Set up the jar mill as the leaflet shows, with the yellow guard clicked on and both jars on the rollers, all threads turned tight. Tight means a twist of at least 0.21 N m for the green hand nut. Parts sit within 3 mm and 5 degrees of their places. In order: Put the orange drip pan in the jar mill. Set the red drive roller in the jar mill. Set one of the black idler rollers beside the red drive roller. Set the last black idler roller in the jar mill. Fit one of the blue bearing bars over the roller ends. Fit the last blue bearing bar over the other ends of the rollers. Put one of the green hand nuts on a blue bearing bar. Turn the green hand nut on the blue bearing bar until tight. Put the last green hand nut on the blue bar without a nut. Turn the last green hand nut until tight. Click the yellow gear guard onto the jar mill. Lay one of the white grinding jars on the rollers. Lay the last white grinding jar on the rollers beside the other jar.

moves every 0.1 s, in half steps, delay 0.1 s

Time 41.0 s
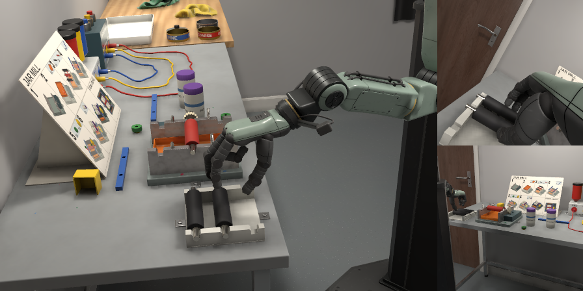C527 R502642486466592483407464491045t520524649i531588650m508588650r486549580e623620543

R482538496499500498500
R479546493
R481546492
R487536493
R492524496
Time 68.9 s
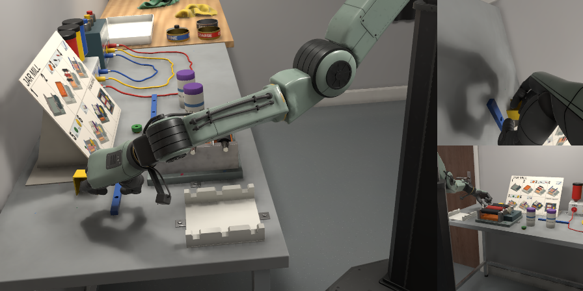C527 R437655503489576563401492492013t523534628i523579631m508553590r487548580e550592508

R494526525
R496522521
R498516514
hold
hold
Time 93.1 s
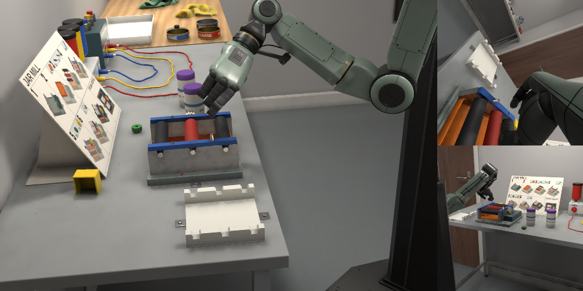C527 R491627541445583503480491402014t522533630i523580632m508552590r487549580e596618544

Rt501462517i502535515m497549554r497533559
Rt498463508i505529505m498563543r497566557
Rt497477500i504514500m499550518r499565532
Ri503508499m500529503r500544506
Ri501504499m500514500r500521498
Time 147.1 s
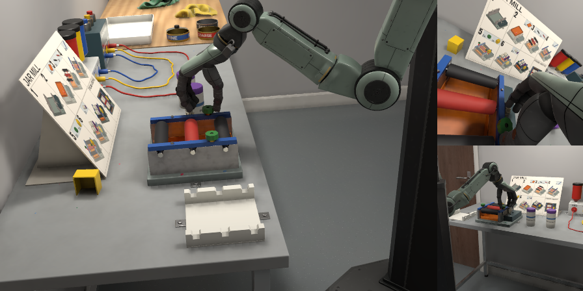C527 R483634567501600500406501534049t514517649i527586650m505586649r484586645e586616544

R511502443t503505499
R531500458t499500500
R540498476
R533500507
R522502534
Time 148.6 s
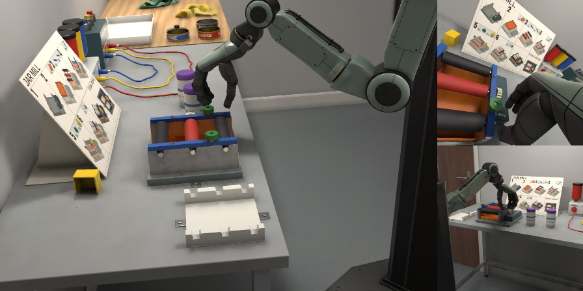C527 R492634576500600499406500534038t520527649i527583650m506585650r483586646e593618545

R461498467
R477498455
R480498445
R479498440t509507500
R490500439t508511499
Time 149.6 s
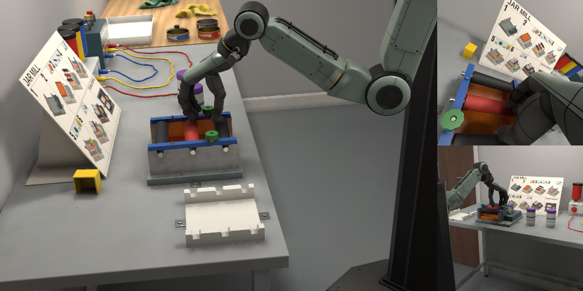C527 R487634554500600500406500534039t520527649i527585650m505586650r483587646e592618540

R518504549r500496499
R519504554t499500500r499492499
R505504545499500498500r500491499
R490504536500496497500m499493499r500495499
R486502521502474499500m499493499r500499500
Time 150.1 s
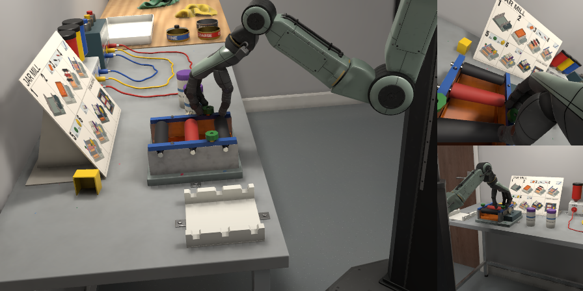C527 R490634564500600499406500533042t520527648i527585650m506591651r484586645e594618542

R490502510500452500500r500502500
R495500504498440501500m500501500
R500498503498436501500m500501500
R501498502500450500500
R500500500500468500500
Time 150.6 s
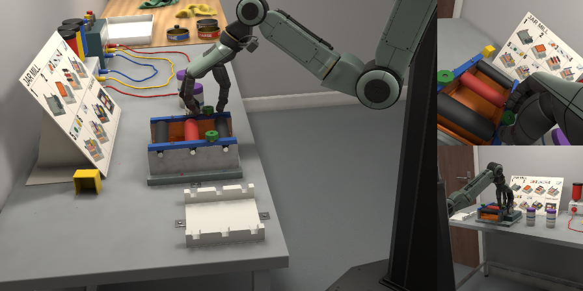C527 R488634567500600500401500489040t519527649i527585650m505586650r484586645e588616548

R500502500500484500500
hold
R500498500
hold
Rt500501500i500499500m500498500r500499500
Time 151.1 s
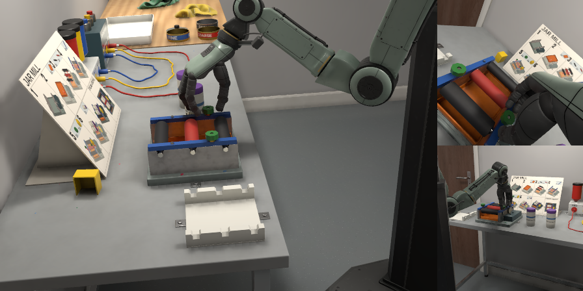C527 R488634567500600500403500474040t519527649i527585650m505586650r484586645e586616550

Rt500505500i500496500m500495500r500495500
R503498500t500508500i500492500m500492500r500492500
R503500500500502500500t500510500i500490500m500490500r500490500
Rt500510500i500490500m500495500r500490500
Rt500498500i500501500m500495500r500495500
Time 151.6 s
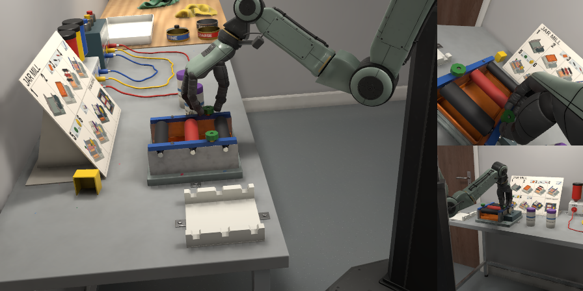C527 R488634568500600500403500475024t519534649i527578650m505576650r484577645e586616550

Rt501506498i500496499m501498499r500496500
Rt503522492i500487495m501493497
Rt504536486i499479492m501490495
Rt503528490i499484495m500492497
Ri499484495r500499500
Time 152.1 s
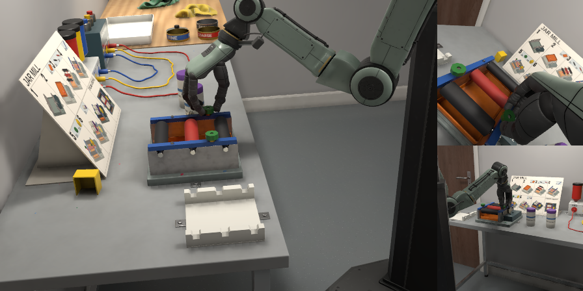C527 R488635568500600500403500475020t520536648i527576650m505575650r484571645e586616550

R499500498500502500500t503528490i499483495m501491497
R499500498500512500500t503530489i499481494m501490496
R499500498500526500500t504534487i499479493m501489496
R498500501500538500500t505538484i499477491m501488495
R498500501500548500500
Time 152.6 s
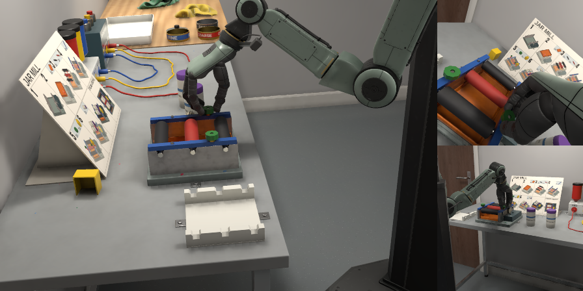C527 R488634567500600500401500488020t519536648i527576650m505575650r484570645e588616548

R498500501500552500500
R500500500502552499500i500477491
R498500501502550499500
R498500501500548500500
R500500500500538500500
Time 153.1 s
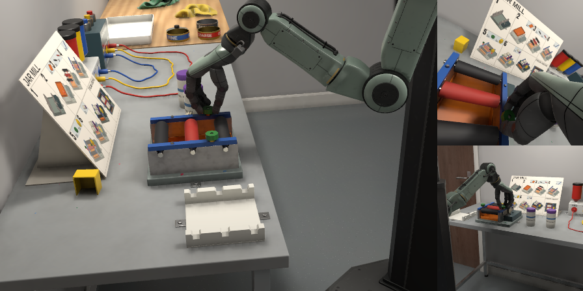C527 R488634567500600499407500536020t518536648i528575650m506575650r484570645e591617544

R500500500502526499500
hold
R500500503500504500500
Rt510538484m500486494
hold
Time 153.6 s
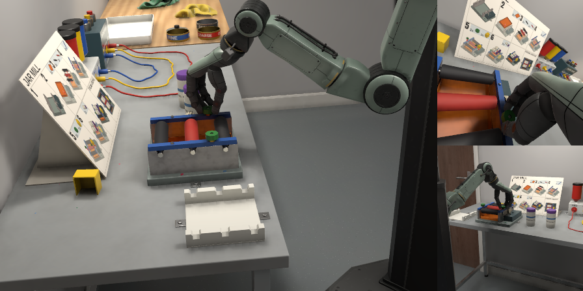C527 R488634567500600500414500550020t516537648i528575650m505576650r484570645e591617542

R500500503500502500500
R500500503500516500500
R500500503500532497500
R498500501500546497500
R500500503500556500500t511538484m501488495
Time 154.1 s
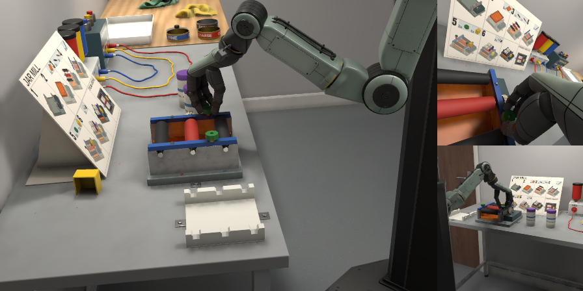C527 R488634567500600500423500564019t516537648i529575650m504575650r484570645e590617541

R501500504500560500500
R501500504500558497500
R504500505500548497500
R504500505502534499500
R505500503502518499500
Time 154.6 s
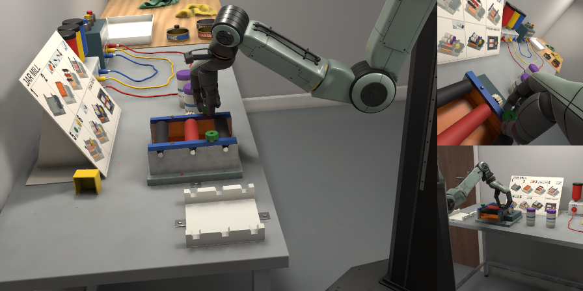C527 R487634567499600500462500592019t517537648i529574649m504576650r484570645e581615539

R505500503499506498500
Rt512538483i498480492m502485493
hold
Rt510529489i498485494m501489495
R505498503t503510498i499495499m499496499
Rt499500500i499500500m499500500
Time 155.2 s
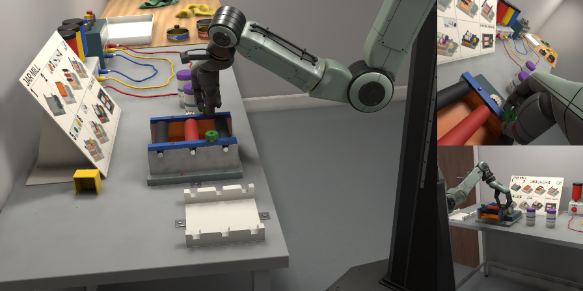C527 R487634567499600500466500594019t517537648i529574649m505576650r484570645e580614539

Rt500499500i500501500m500501500r500501500
R504500502m500501500r500502500
R503502500t500501499i500500499m500502500r500502500
Rt500499499i500502499m500503500r500504500
Rt501494500i499507500m500506500r500509500
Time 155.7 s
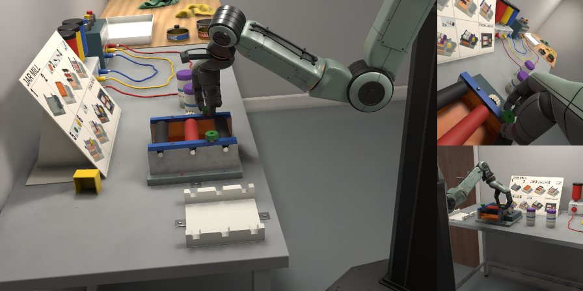C527 R487634568500600500466500594025t517534648i529577649m504578650r484572645e579614539

Rt502492500i499511500m500506499r500512500
Rt502494501i498508501m501504500
Rt502498501i499502501r500505500
R500496500
R499480498t501501500i500498500
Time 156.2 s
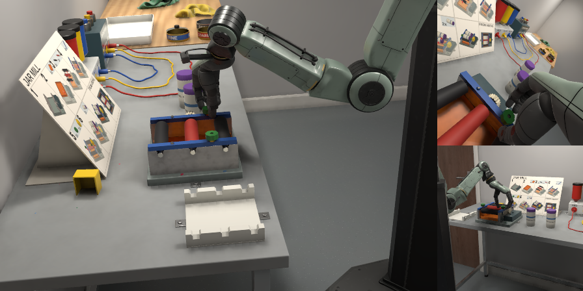C527 R488634568500600500466500594040t519526649i527586650m505585650r484585645e579614539

R495464497
R491460492500496500500
R487468490
R491482492502498499500
hold
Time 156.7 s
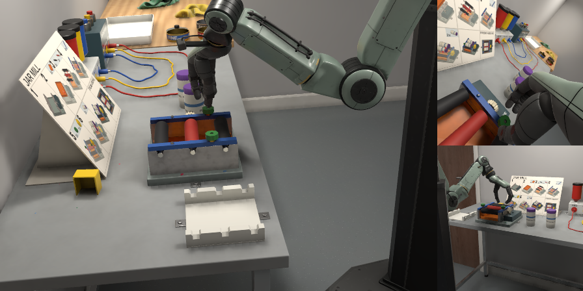C527 R486626566500600500465500594038t520527649i527585650m505585650r484585645e575613538

hold
hold
Rt500499500i500502500
Rt500491502i501512502m500507501r500494497
Rt500477502i502526502m501520502r501478484
Rt500467499i502530500m502532500r502465461
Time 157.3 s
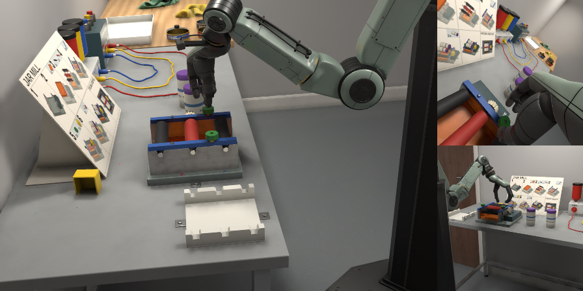C527 R485626566500600500464500593051t519521650i528593652m505589651r484581643e574612538

Rt500470497i502526497m503532499r502474448
Rm502521498r502487459
Ri501507498r501498476
Rr500500490
Rr500500495
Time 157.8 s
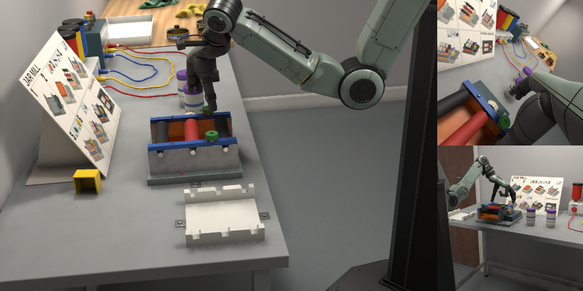C527 R485626566500600500464500593115t519487648i530625649m508625650r487548583e574612538

R492498493501496502500t500507501i500494501m500497500r500500498
R477496480504492502500t500511501i500490501m500493500
R460496462511486501500t500512501i500489501m500490500
R446496448524476501500t500511500i500490500m500490500
R437496440532470505500t500511500i500490500m500490500
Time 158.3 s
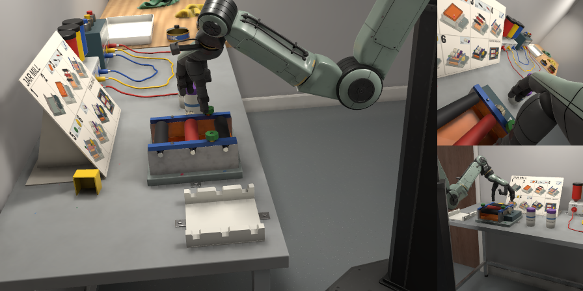C527 R479625560499600507457493590097t520499649i530614650m508617650r486548580e572611536

R435498437535466506500t500511500i500490500m500489500
R432500434534464504500t500505500i500490500m500489500
R428502432531462504500t500504500i500496500m500495500
R422502429527460502500t500503500i500496500m500495500
R415504427520458497500m500496500
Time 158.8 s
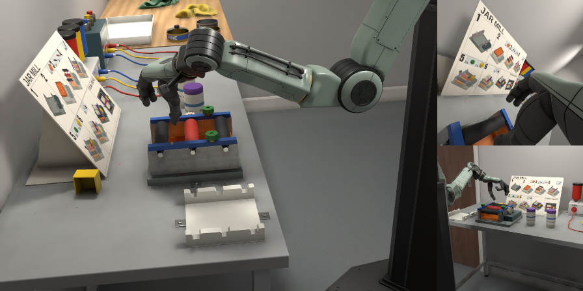C527 R459625543489593536431467564072t520511649i530601650m508603650r486548580e569609527

R413508428512458493500t500507500i500495500m500495500r500500499
R412512430504456492500t500499500i500500499m500499500r501500500
R412518434494456489500t500499500i500501500m500499500r500500501
R413524438487456487500t500498500r500500501
R419534449484458487500
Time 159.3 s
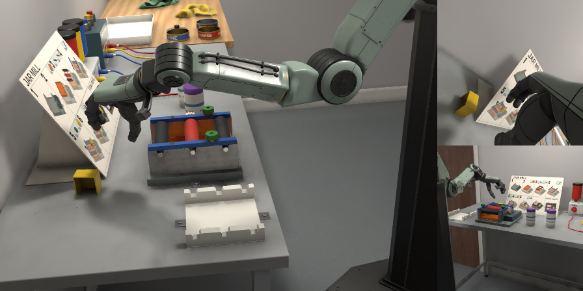C527 R435628524483592536409472529066t519513649i530599650m508599650r487548580e557601521

R432546462481462489500
R451548477484470492500
R473540491490482497500
R487526500497492502500
R497514502
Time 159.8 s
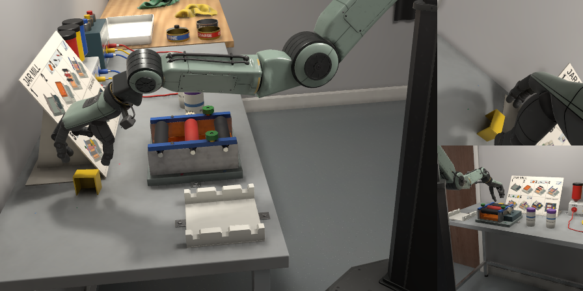C527 R421640516483596522402482506066t520513649i530599650m508598650r487548580e545592523

hold
hold
hold
R497518502499500498500
R495536507
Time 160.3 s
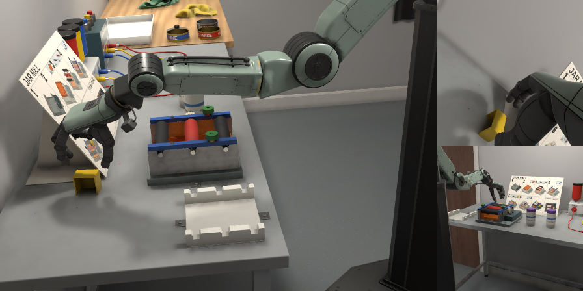C527 R421641516482596522402481506066t520513649i530599650m508598650r487548580e545592524

R493544508
R492544509
R495534509
R497524505
R500512503
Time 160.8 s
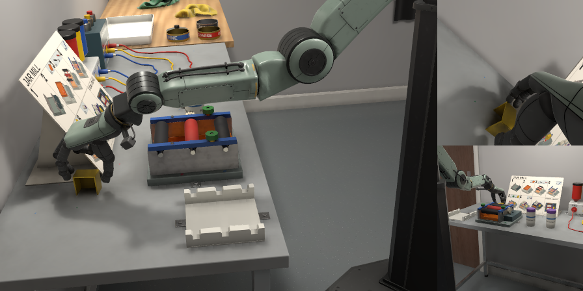C527 R419652518483596521402481506066t520513649i530599650m508598650r487548580e543590524

hold
R500500500
hold
R500500500t500502500i500499500m500498500
Rt500505500i500495500m500495500
R500498500t500508500i500492500m500491500
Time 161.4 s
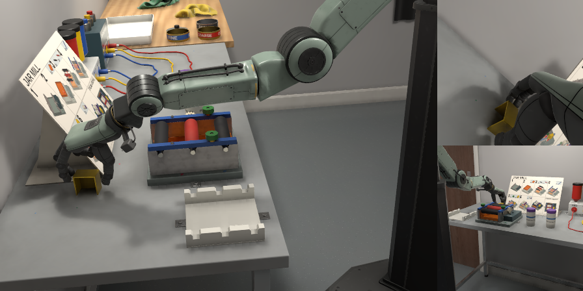C527 R419653518483596521402481506064t520514649i530598650m508597650r487548580e542590524

Rt500510500i500490500m500490500
R500500500t500511500i500489500m500495500
Rt500498500i500494500m500500499
Rt500509498i500495499m500494498r500500499
Rt503531492i499486496m500484495r500500497
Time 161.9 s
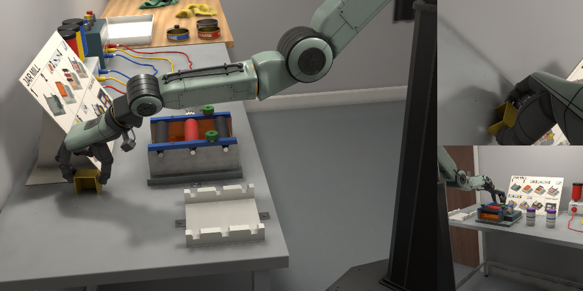C527 R419653518483596521402481506050t519519649i531588651m508590650r487548580e542590524

Rt505551482i498477493m499476492r500500496
Rt506555478i497473492m499473490r500500496
Rt506555478i497472492m499472490r500500496
Rr500500497
Rt506551480i497473492m498473490r500500497
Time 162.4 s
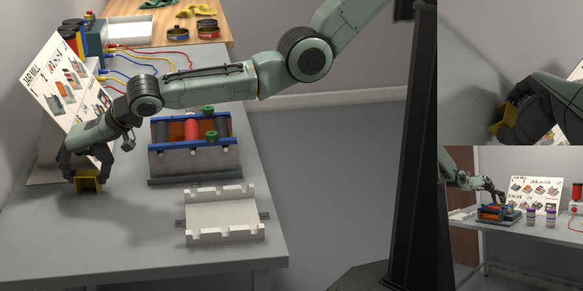C527 R419653518483596521402481506046t520523649i531587650m509588649r487548574e542590524

R500498500t505546484i497477494m498477492r500501497
R500480500t504539488i497481495m499480494r500501497
R501458502501498502500t503532491i498484496m500484495r500501497
R504438505499496508500t502529493i499485497m500485496r500501497
R509432508495494517500t502527494i499487498m500486497
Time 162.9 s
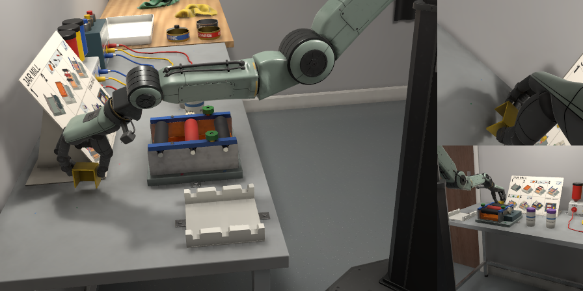C527 R419647518481596521402480505046t520522649i530587650m508588650r487550570e543591525

R517432515493490523500t502529493i499486497m499486496r500502498
R524438521492490529500t503532492i498485497m499484496
R530442525492490532500t503537490i498483496m499482495
R540444535493488531500t504542487i498480495m499480493
R551446549496488531500i498479495
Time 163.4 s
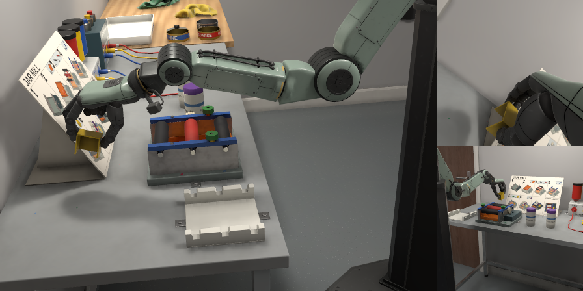C527 R424628523456589512410456498046t520522649i530587650m508587650r487552567e558604531

R564450562498490527500
R575460573500494520500t503542487i498480495
R580474579504496512500t503540488m500481494
R581486581507498502500t503539489i499481495m500482494
R581496584508500491500t503538489i499482495
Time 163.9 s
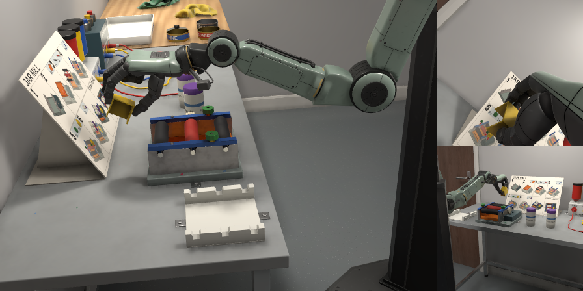C527 R443617542440579509420440491046t520522649i530587650m508587650r487552567e581615539

R580504585508502478500t502537490i498483496m500483495
R576510580508504468500t502536490
R569516575505504458500i498484496m499484495
R563520570504504453500t502535491
R555524564500504454500
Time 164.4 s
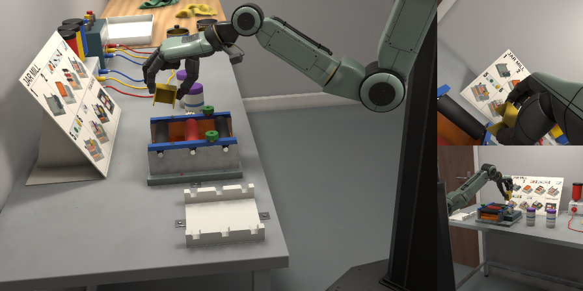C527 R465619564462591516407464490046t520522649i530587650m508587650r487552567e589617544

R545526554499504463500
R534524540500502480500
R520518522
R509508508
hold
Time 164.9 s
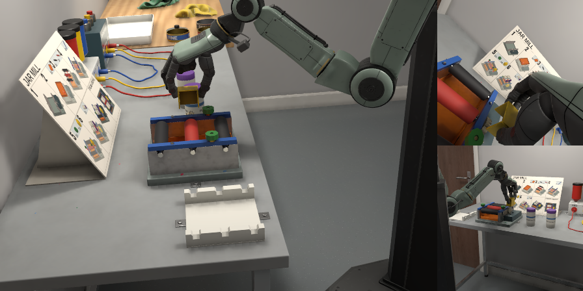C527 R475626575482597516402483491046t520521649i530587650m508587650r487552567e586616548

R500500500
hold
R500504500
R502514499500498497500
R502526499
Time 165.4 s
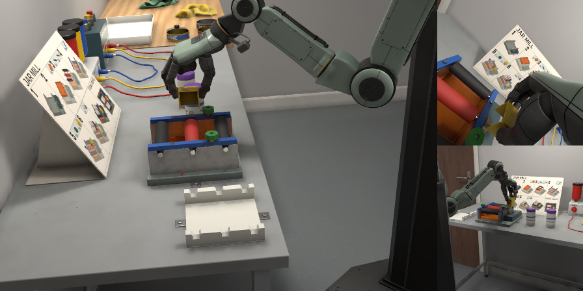C527 R475626575483597516402484491046t520521649i530587650m508587650r487552567e586616548

R500532497
R500534497
R502532499
R500530500
R500526500
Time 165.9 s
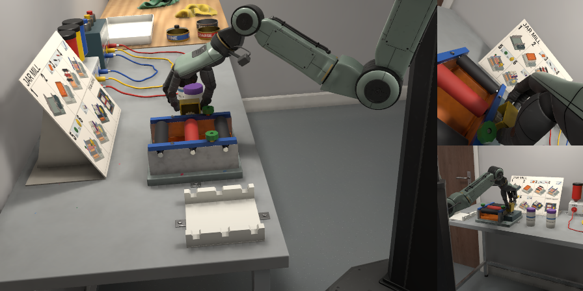C527 R476635574484597516402485491046t520521649i530587650m508587650r487552567e589617547

R500520500
R500520500
R501528502t502537490i499483496
R498528501t503538489m500483495
R500536503t503540488i498482495m500482494
